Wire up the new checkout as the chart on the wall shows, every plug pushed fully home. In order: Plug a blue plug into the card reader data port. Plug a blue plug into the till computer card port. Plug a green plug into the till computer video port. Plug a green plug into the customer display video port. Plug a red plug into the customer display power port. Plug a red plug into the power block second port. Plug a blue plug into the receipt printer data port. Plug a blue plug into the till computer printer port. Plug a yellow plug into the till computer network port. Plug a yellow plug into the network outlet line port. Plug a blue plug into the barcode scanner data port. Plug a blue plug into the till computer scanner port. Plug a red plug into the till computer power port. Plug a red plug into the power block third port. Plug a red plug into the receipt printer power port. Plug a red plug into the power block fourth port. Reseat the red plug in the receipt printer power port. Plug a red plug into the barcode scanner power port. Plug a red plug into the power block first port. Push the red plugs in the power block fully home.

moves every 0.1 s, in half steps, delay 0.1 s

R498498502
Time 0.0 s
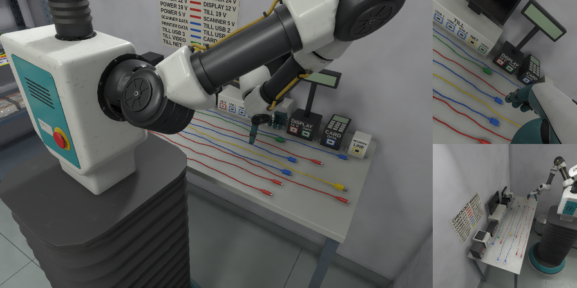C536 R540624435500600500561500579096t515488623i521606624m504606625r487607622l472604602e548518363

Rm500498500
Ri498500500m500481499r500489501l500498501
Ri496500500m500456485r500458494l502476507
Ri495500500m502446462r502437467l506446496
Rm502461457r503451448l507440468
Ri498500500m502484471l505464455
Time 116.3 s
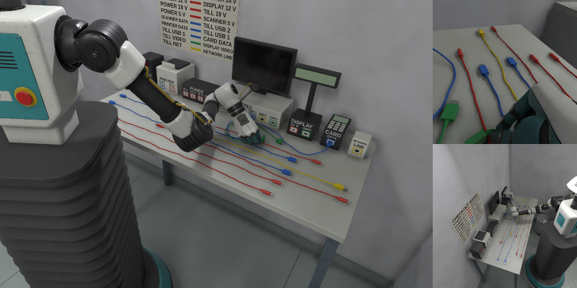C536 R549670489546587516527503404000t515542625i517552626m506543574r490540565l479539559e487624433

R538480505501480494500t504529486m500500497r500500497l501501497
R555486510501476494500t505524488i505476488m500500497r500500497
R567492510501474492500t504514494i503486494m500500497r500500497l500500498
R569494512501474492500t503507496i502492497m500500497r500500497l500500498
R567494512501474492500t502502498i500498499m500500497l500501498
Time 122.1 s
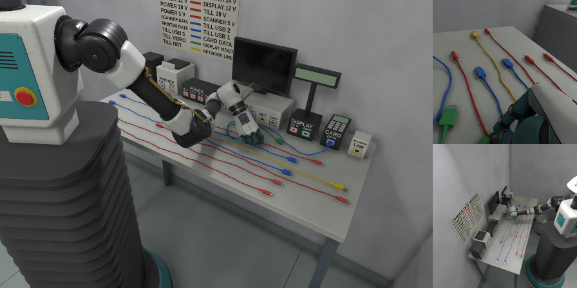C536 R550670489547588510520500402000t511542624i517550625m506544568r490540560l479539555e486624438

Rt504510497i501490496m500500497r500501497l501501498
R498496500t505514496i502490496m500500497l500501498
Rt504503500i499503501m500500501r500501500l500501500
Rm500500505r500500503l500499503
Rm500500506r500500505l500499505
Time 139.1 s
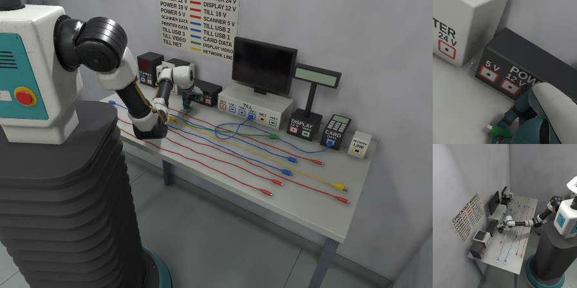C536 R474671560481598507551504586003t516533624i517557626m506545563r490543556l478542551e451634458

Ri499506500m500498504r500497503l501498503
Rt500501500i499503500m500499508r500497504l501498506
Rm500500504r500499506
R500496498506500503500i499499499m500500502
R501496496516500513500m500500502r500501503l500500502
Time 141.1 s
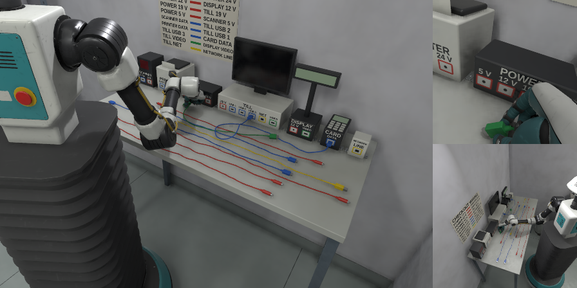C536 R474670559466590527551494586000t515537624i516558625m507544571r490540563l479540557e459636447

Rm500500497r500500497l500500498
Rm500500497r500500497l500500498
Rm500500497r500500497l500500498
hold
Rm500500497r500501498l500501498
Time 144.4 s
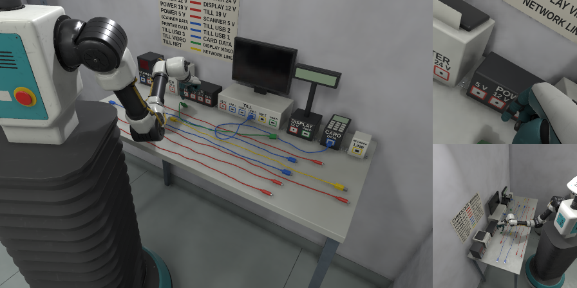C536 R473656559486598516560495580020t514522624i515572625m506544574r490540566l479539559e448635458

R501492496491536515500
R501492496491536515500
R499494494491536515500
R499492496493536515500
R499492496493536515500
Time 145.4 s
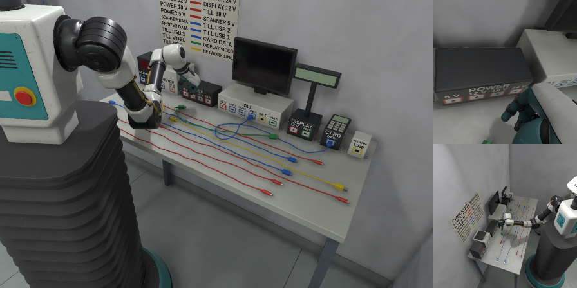C536 R473654558471594517592523531020t514522624i515572625m506544574r490540566l479539559e445630468

R501494494493536515500
R501494492491536515500
R501494492491536515500
R499496492493536515500
R499496492493536517500
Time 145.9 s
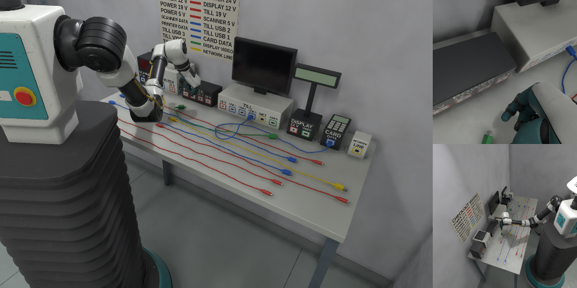C536 R474653556464590523592538495020t514522624i515572625m506544574r490540566l479539559e447626473

R500496490491536517500
R499496492491536515500
R499496492494534513500
R499496494496522509500
hold
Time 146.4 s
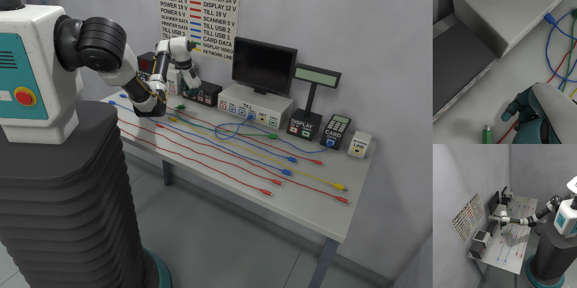C536 R474653555460587530580549465020t514522624i515572625m506544574r490540566l479539559e449624476

hold
R498496498500500500500
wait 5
R496496497
hold
hold
hold
R498494498499486494500t501504500i500496500
R498494498498470489500
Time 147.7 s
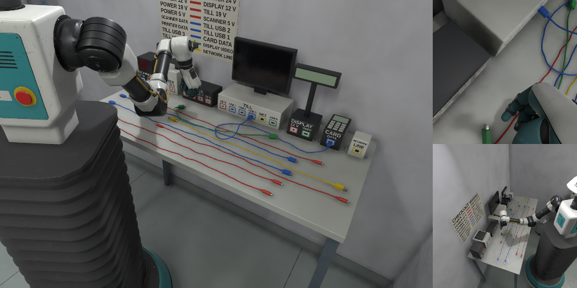C536 R474653555460587530579549464020t514523624i515572625m506544574r490540566l479539559e449624476

R496494497499462486500
R496494497499462486500
R494492499500464486500t500505499i500495499m500500499r500500499l500500499
R496492497500464486500t500501500i500499500m500499500r499500500l501500500
R496494497500464486500t500505499i500495499m500500499r500500499l500500499
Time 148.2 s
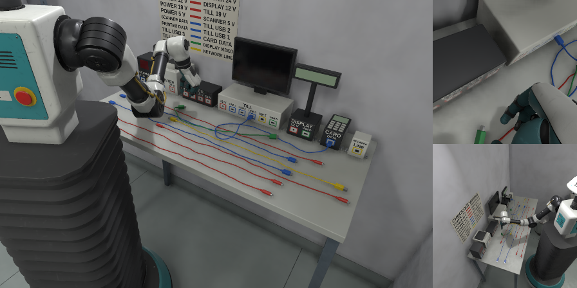C536 R473652554464592515593537495011t515529624i516566625m506544573r490540565l479539559e446625475

R496496497499464484500t500499500i500501500m500500501r500500501l500500501
R496498499499462484500t500504499i500496499m500500499r500500499l500500499
R494498499499462486500t500499501i500501501m500500501r500500501l500500501
R496498499499464486500t500503500i500496500m500500499r500500499l501500499
R496498499500464486500t499496501i499503501m500500501r500500501l501500501
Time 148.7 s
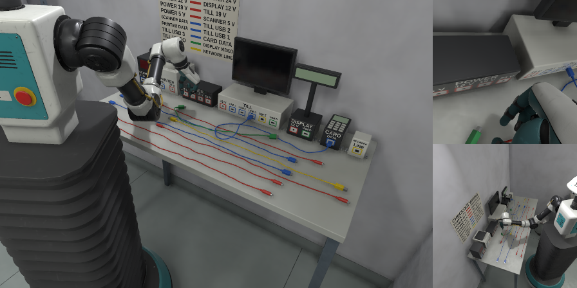C536 R473652554473596503593525525008t515531624i516564625m506543573r490540566l479539559e444627473

R496500497500464486500
R494500497500462486500t500496501l500500501
R494500497499462486500i500501500
R494500499499464486500
R494500499500464486500
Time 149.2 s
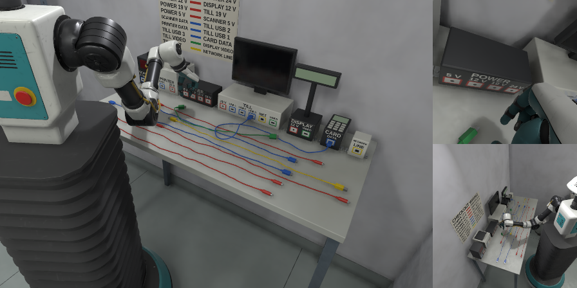C536 R473653553486599495583514554013t515527625i515567625m506544574r490540566l479539560e442630469

R494502499500464486500
R496500497499464486500
R496500497499464486500
R496500497500462486500
R494500497500462486500
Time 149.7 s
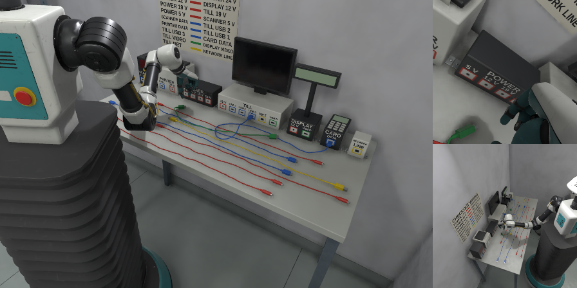C536 R473654553499600492564507576013t515526625i515567625m506544574r490540566l479539560e441632466

R494500497499464486500
R494502497498464487500
R494502497500464486500
R497500495500464486500
R494500497499464486500
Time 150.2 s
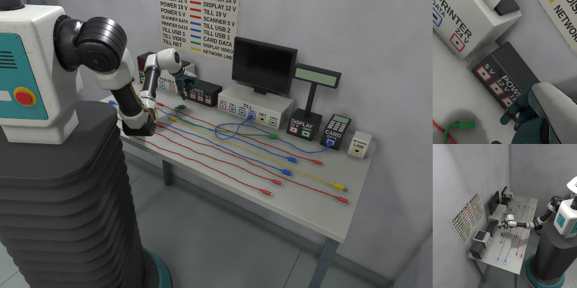C536 R473655553515599493537501593013t515526625i515567625m506544574r490540566l479539560e442634461

R496500497499462486500
R495502495499462486500
R497502495500464486500
R492504497500464486500
R490506498501464484500
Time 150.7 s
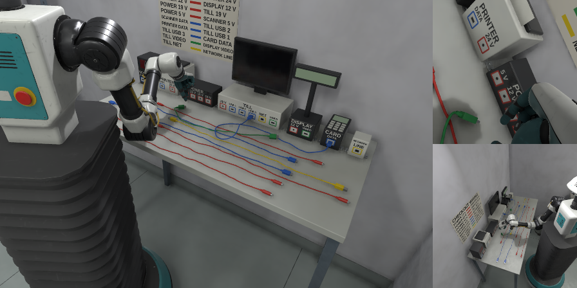C536 R473656553528596500505499600013t515527625i515567625m506544574r490540566l479539560e443636457

R486510501501466482500
R479516504504468478500
R472522507504470476500
R468524509507470475500
R466528510507470475500
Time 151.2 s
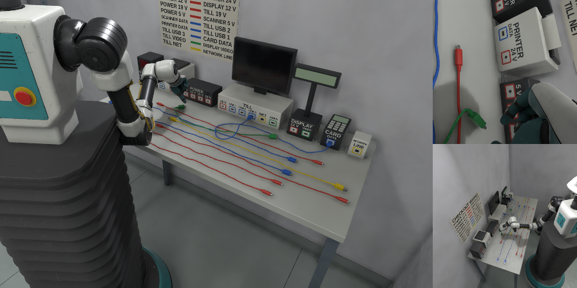C536 R469660555544589512475499597013t515527625i515567625m506544574r490540566l479539560e439638453

R468528509507472475500
R479516506505482483500
hold
R500496500502500500500
R500496498
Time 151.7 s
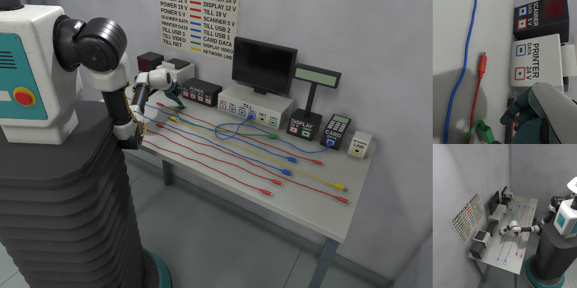C536 R464665557554581523460501592013t515527625i515567625m506544574r490540566l479539560e433639449

hold
R498504500
R502518500
R504526499
R504522499
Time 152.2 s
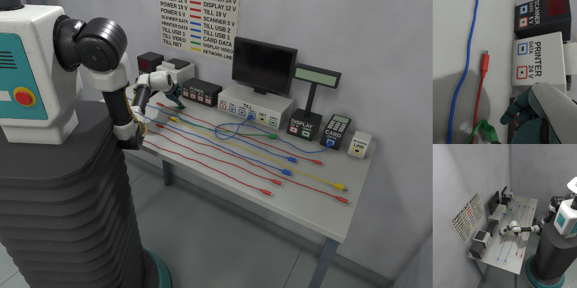C536 R465669557553582523461500592013t515527625i515567625m506544574r490540566l479539560e434639449

R500514500
R498512500
R496510499
hold
hold
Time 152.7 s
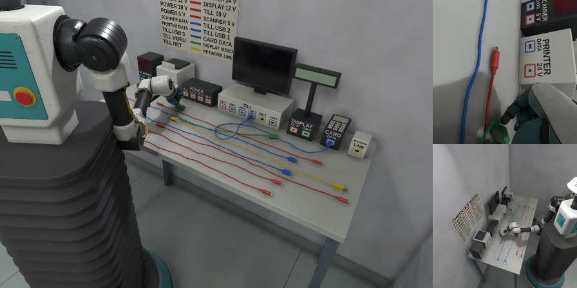C536 R465672557553582523461500592013t515527625i515567625m506544574r490540566l479539560e434639448

R498496498
Rt500507500i500495500
hold
Rt500506500i500495500
Rt500506500i501495500
Rt500506500i501495500
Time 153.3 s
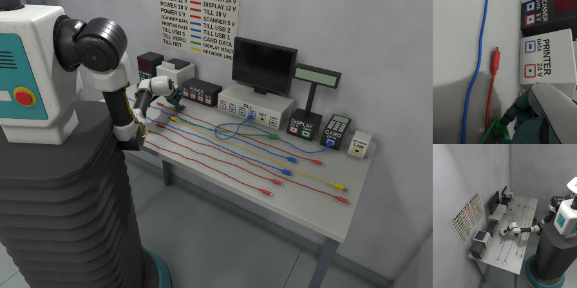C536 R465672557553582523461500592003t515534625i516561626m506543574r490540566l479539560e434639448

Rt500506500i501495500
Rt500504498i500496498
Rt501510496i501489496m500500498r500500498l500500498
Rt502516493i502484493m500500497r500500497
Rt502517494i503484494m500500497r500500497l501500497
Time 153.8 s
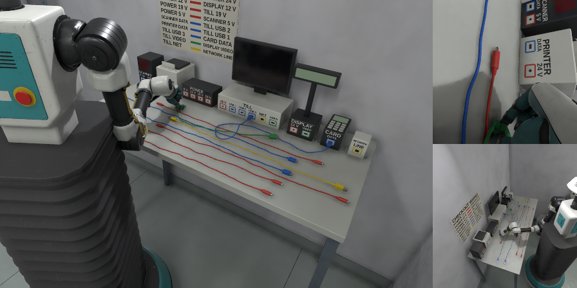C536 R465672557553582523461500592000t515537624i516558625m506544573r490540565l479539559e434639448

Rt502517494i503484494m500500497r500500497
Rm500500497r500500497l501501497
R500494500499502508500m500500497r500500497
R502488500496506522500t503516494m500500497r500500497l500500498
R504480501496510534500m500500497r500501497l500500498
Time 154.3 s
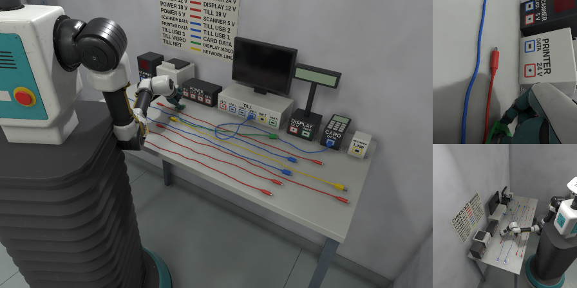C536 R465672557550584522462499592000t514538624i517558625m507544568r490540560l479540555e435639449

R504478501495512538500
R504482501495512538500m500500497r500501498l500501498
R504484501493510537500
R504484499493510537500
R507484497495512538500t504516494m500501498r500501499l500501499
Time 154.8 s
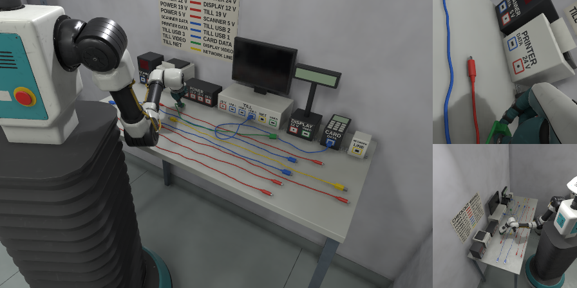C536 R466669557522596514472493596000t514538624i517558625m507544564r490541557l478541552e445638452

R509488495495512540500
R511490494495512540500
R511492494493510537500r499501499
R514496492493510537500
R514496492495512538500
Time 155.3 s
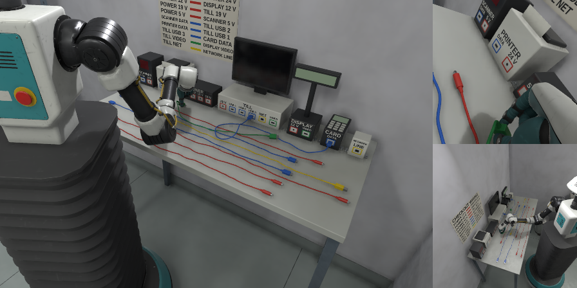C536 R468667556487599508486490599000t515538624i517558625m507545562r490542556l478542551e461634452

R514498490495512538500
R514498490495512538500
R516498491495510538500
R516500491495510538500
R514500492495512538500
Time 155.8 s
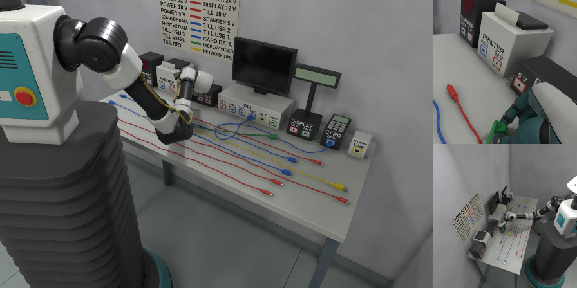C536 R470667554458591507498491600000t515538624i517558625m507545562r490542556l478542551e472631449

R514500492495512538500
R514500490495512538500
R512500490495510538500
R512500490493512537500
R509498494495510530500
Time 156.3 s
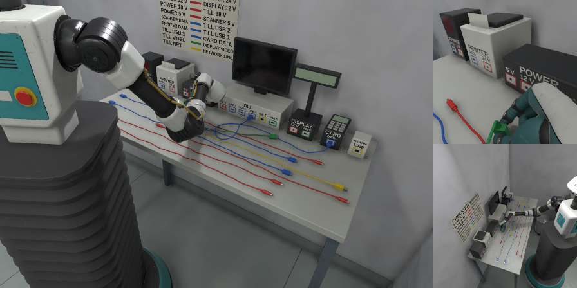C536 R473667552431572509510497599000t515538624i517558625m507545562r490542556l478542551e480626447

hold
R500496498
hold
hold
R498502498501500506500
R498506498502500511500t505514495i502486495r500501500
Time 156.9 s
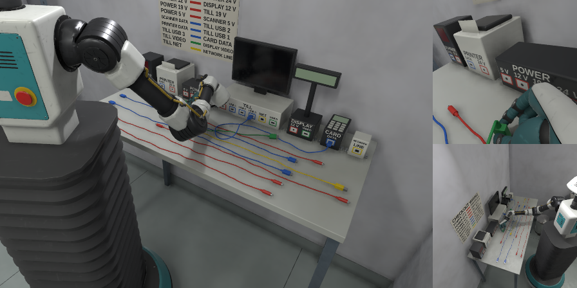C536 R474667551425565510514500599000t515538624i517558625m507545562r490542556l478542551e483625446

R500506498502500513500t504514495
R500504500502500513500t504513495i501487495
R498502500
R498500500502496502500t502510497i501490497
R496494501499484492500t500503499i501497499
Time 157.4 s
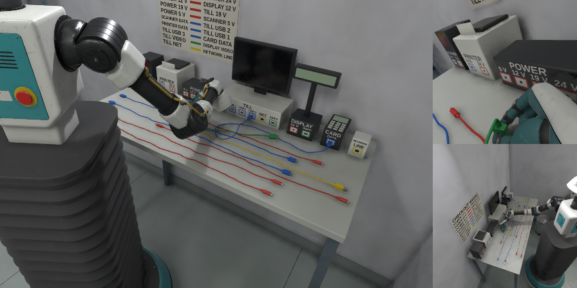C536 R474669551419558511514500599000t517537624i516558625m507545562r490543556l478542551e483624448

R497492506500468480500t500499500i501501500
R492490509503450462500t500497500i501503500
R490488508507438448500t500496500i500505500
R485488505513430437500t499487500i499511500m500499505r500498503l501498502
R486488501522428435500t499490500m500499506r500499503l500499502
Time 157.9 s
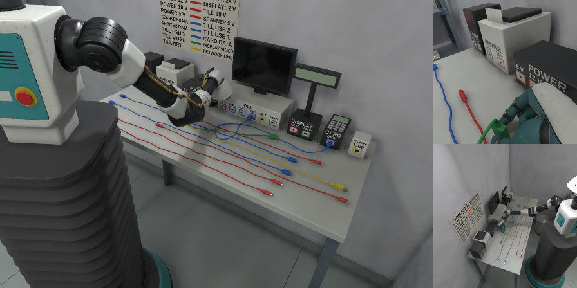C536 R474669552435575489482499598005t516534624i517562625m507545562r490543556l478542551e479620462

R484488497531428440500i499504500m500500507r500498506l500498505
R487490494536428447500m500500506r500500504l500500504
R489494492536428458500m500500505r500500502l500500502
R491496492534430467500r500500502l501500502
R493496493532432477500r500500502
